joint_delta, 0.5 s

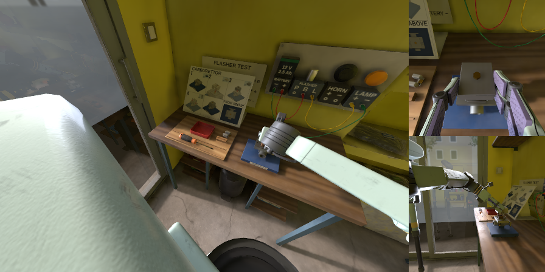R joints 55 99 -80 138 -124 74 76, 709 139 948, 73 21 -65, 28 -96 0, 56. Torso joints 618. Base. Camera 216 56 1352, 52 50 -69, 69 -73 0

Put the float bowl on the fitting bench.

R565490496473516440425490 B500500500
